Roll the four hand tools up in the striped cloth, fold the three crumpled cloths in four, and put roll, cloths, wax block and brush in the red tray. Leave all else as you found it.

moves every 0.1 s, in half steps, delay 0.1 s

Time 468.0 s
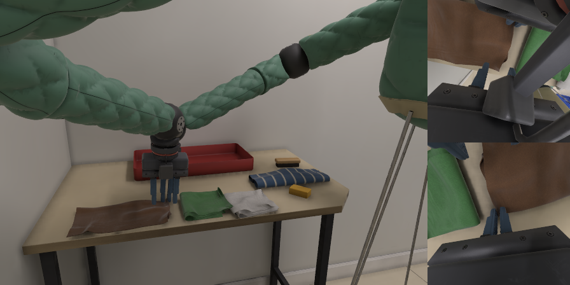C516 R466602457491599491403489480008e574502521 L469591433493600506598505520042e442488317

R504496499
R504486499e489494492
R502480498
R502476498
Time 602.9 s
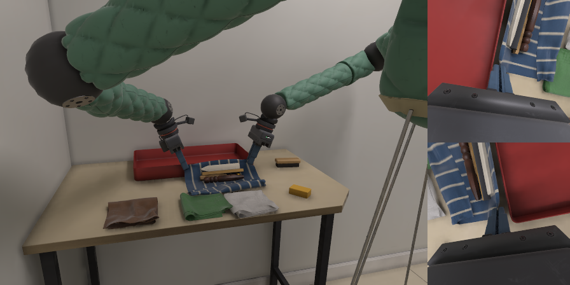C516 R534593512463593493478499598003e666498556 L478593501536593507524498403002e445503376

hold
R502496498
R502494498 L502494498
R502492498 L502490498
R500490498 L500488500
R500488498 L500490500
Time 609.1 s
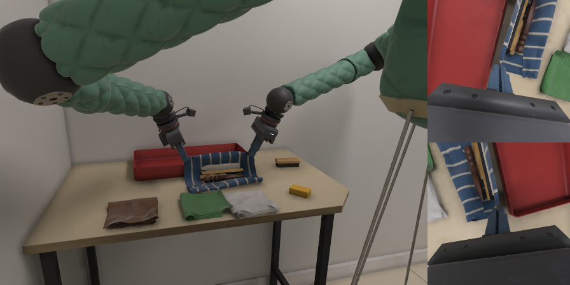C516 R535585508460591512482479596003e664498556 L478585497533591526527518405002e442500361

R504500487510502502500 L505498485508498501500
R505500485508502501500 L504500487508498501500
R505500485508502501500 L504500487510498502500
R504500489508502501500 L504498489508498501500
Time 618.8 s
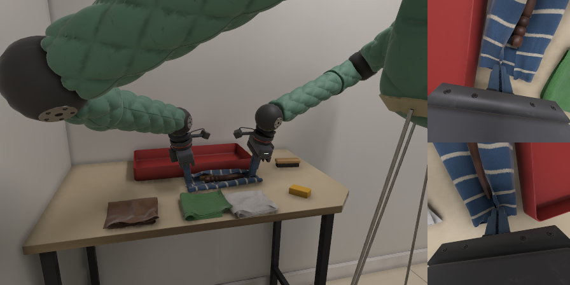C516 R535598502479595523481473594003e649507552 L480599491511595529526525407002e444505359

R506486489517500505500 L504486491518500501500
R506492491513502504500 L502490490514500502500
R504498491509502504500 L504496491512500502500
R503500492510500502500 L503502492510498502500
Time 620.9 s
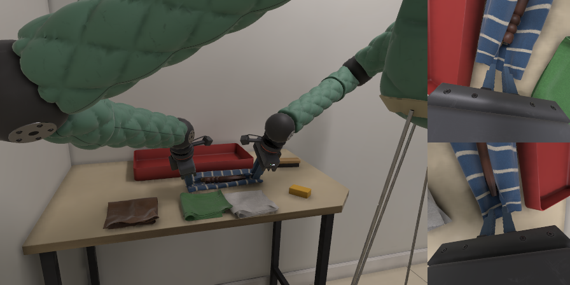C516 R537598495475587542484454587016e643512549 L481598485508587548526545415015e445507343

R509484494488498500500 L497484491488502500500
R509484494488500498504 L499484492488500498505
R509484494488500498500 L499484492488500498500
R509484494488498498503 L497484491488502498500e491482525
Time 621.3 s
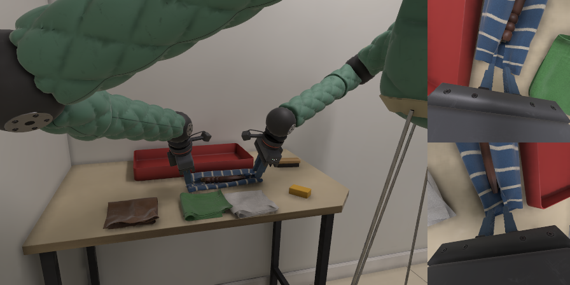C516 R539595494476591534483461591020e647510551 L480595483509591541526537411020e443504345

R507486495484498497500 L499484492484502497500
R505484495480498496503e508480510 L499484494480502496505
R505484493478498496500 L501484494478502496500
R505484493478498496500 L501484492478502496503
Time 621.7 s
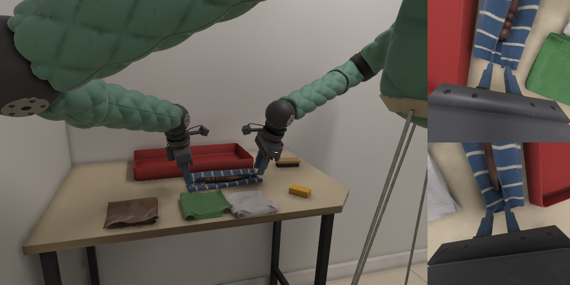C516 R540592493478595522481474595026e650506553 L480592481512595529526525407025e441500350

R507486493480498496500 L501484492478502496500
R505484493480498496500 L499484492480502496500
R505490495 L501490494488502500500
R504496499496500499503 L502494498
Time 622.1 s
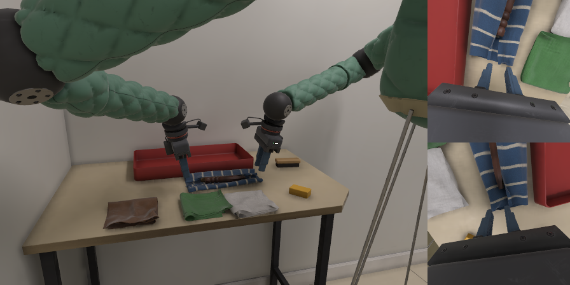C516 R540589492481598508479488597026e653504554 L479590480515598514525510404028e441498355

R502498498 L504496499500500500500
hold
hold
L502498500
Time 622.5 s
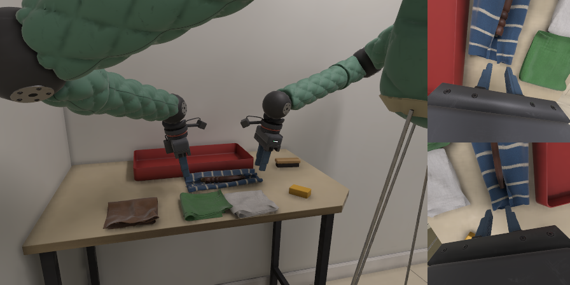C516 R540589491481598507479489597029e654504554 L479590480515598514525510404028e441498355

hold
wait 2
R500506502499500496500 L504504499495500505500
R497514504496500489500 L509512497492500509500
R497516504494502487500 L508516499492500511500
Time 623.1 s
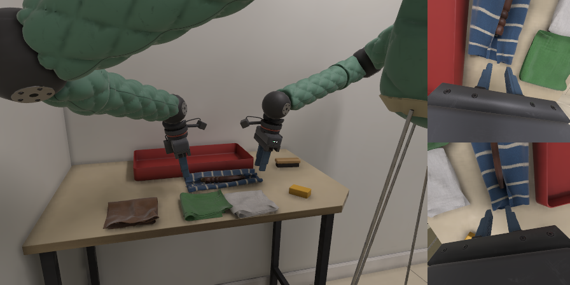C516 R540591492483598506478491597029e651504554 L480591480513599512524508403028e441498357

R497516504496502489500 L506516499492500511500
R497516504496500489500 L509514497492500511500
R497514504496500487500 L511514498490500510500
R497514504496502487500 L509512497490498510500
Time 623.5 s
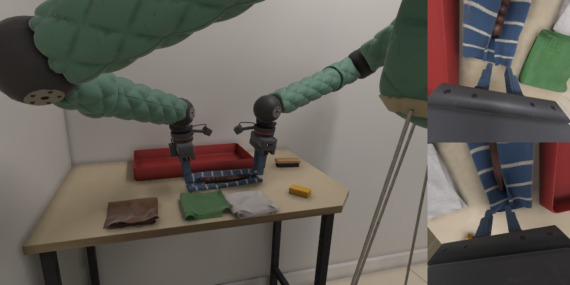C516 R539595493493600502479496598029e647505553 L481595479505600505524504403028e442500363

R497516504496502489500 L509512497492500509500
R499516504497502493500e480502496 L506514499495500505500
R502512500 L504512499
R502512498500500500497 L502512498
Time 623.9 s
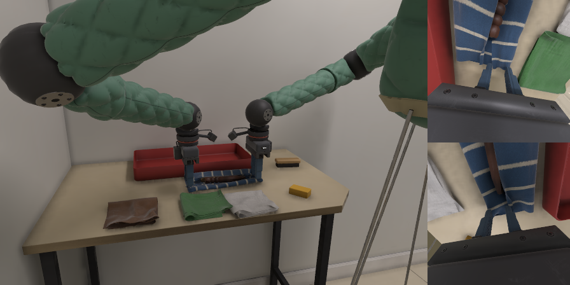C516 R538599494500600500480500598029e643506552 L482599479500600500524500403028e443501366

R504512499500498500509 L502510498
R502508498 L504508501
R502504498 L504504501
R502504500 L502502500
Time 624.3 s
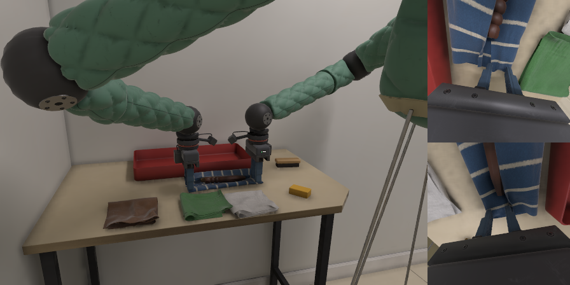C516 R538601493500600500479500598028e643507551 L482601479500600500524500403028e443503367

R502504500500500500497 L502502500500500500497
hold
R502500500 L502498498
hold
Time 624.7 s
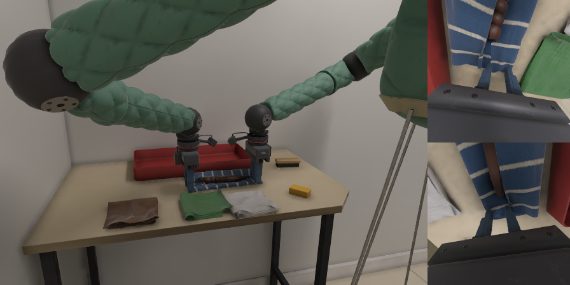C516 R538602494500600500479500598025e643507551 L482602479500600500524500403025e444503367

R502498500500500500497
hold
hold
R502498498500500502497 L502498500500500502496
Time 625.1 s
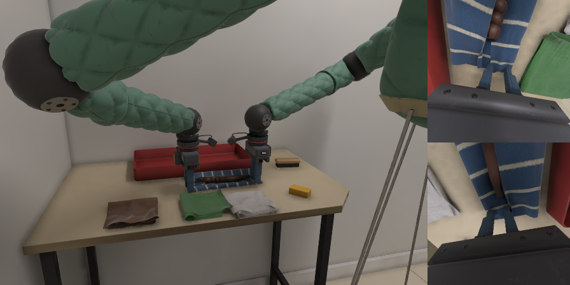C516 R538602494500600500479500598022e643507551 L482602479500600500524500403025e444503367

hold
R504498501
hold
R502498500500500500497 L502496498500500500496
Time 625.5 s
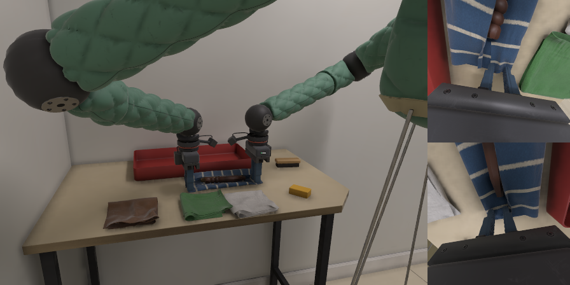C516 R538602494500600500479500598019e643507551 L482602479500600500524500403021e444503367

R502498500500500500508
hold
R502498498500500500497 L504498501500500500496
hold
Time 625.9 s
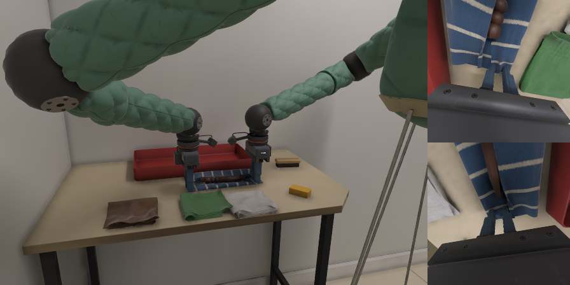C516 R538602494500600500479500598017e643507551 L482602479500600500524500403013e444503367

R502498500
hold
hold
hold
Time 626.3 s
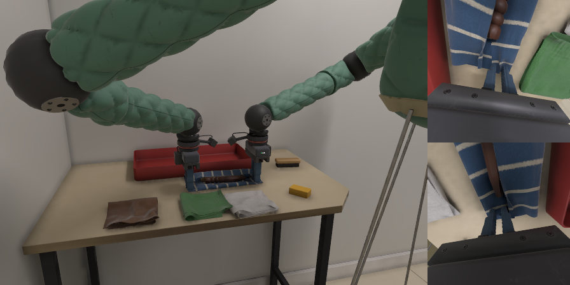C516 R538602494500600500479500598013e643507551 L482602479500600500524500403013e444503367

hold
hold
hold
hold
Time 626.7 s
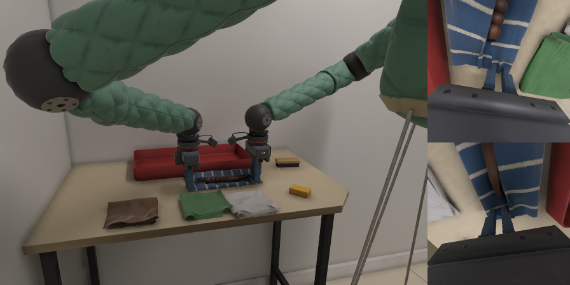C516 R538602494500600500479500598013e643507551 L482602479500600500524500403013e444503367

hold
hold
hold
hold
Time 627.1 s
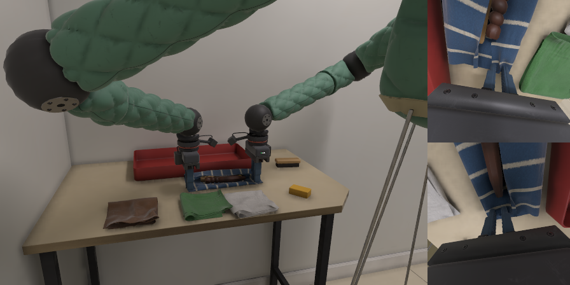C516 R538602494500600500479500598013e643507551 L482602479500600500524500403013e444503367

hold
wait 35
R502498500500500500493 L502496498500500500493
R502498500502500500493 L502496498500500500493
R502496500502500500495 L502496500500500500493
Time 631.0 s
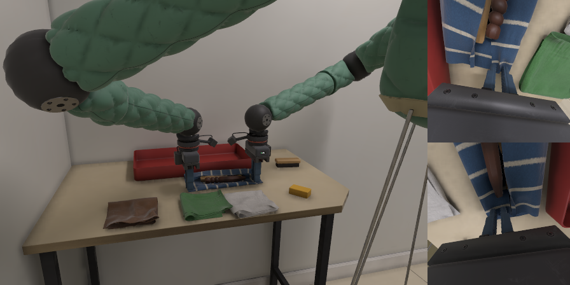C516 R538602494500600500479500598003e643507551 L482602479500600500524500403004e444503367

L502496500500500500495
hold
R502496500 L502496498
hold
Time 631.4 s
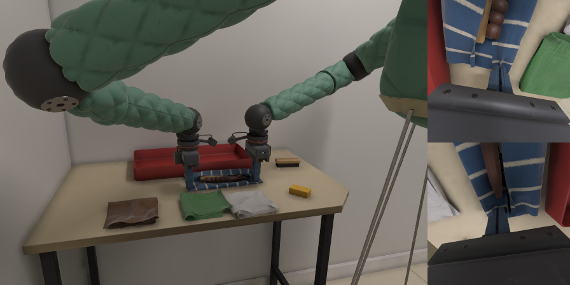C516 R538602494500600500479500598003e643507551 L482602479500600500524500403002e444503367

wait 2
L502496500
R504494499500500502500 L502494500502500500500
R504492499501500504500 L502492498502500498500
R503490496503500507500 L503488496505500495500
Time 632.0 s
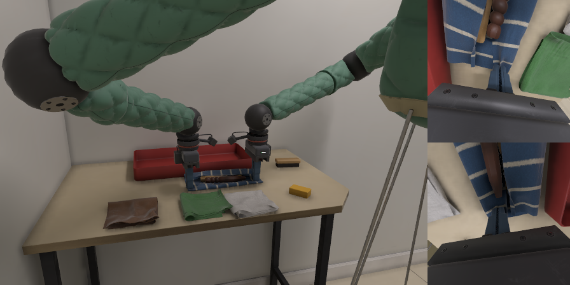C516 R538601494499600500479499598003e644507552 L482601479500600501524501403002e443503366

R503486496503500509500 L503484496505500493500
R503484494503500509500 L503484496505500495500
R505484497503500507500 L503486496507500495500
R505486497503500507500 L503486496507500493500
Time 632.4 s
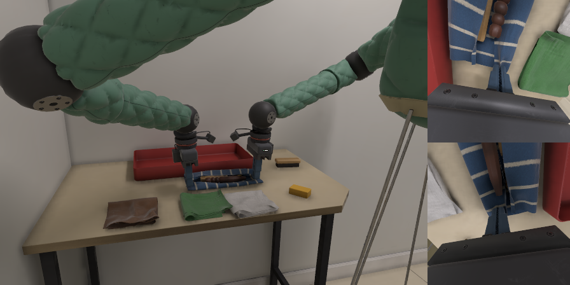C516 R538599493493600502479496598003e647506552 L482599478505600505524503403002e443502361

R503486494503500509500 L503484496507500493500
R503486494504500509500 L503484496507500495500
R503486494505500507500 L503484496507500497500
R503486494505500507500 L505484497507500497500
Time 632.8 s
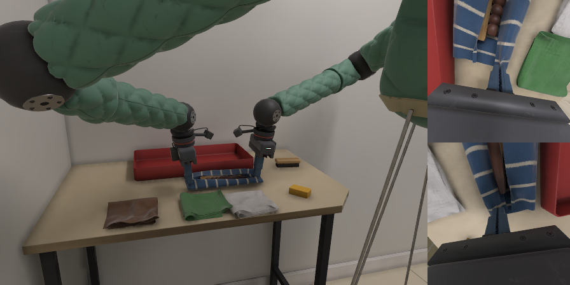C516 R538596493487599505479492598003e649506552 L482596478509599510525508403002e442501357

R503486494505502507500 L503484496507500495500
R505488495503500507500 L501484496505500495500
R505488495503500507500 L503484496507500495500e497494495
R502486498505500507500e498494502 L504484499509500497500
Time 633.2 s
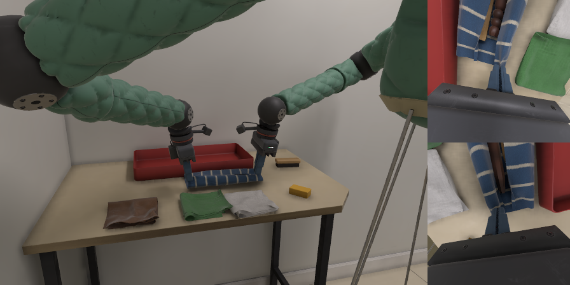C516 R538594491483598508480489597003e650506552 L482593477512598514525511404002e441500354

R502486498507500505500 L502484500509500497500
R502486502507500505500 L499484504509500497500
R501488504507500505500 L501486506509498497500
R501486506509502506500 L503484507510498500500
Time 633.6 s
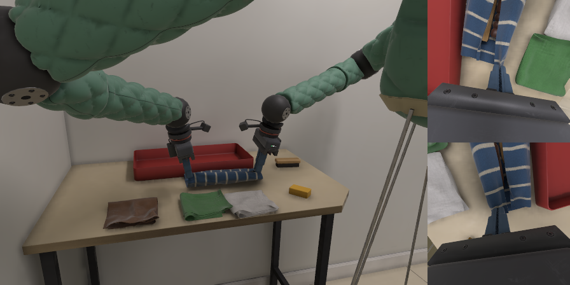C516 R538591492478597513481483597003e651505553 L482590478515597521525517405002e441498350

R501488504509502506500 L503484507510500500500
R502490502508500503500 L501488504508500499500
R502492502 L501490504
R502494502502500502500 L502492502502500500500
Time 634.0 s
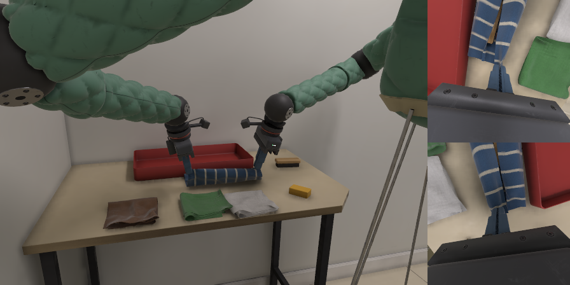C516 R538589493475595519482477596003e651505553 L482588479515595527526523406002e441498348

hold
hold
hold
R502498502 L502498502500500498500
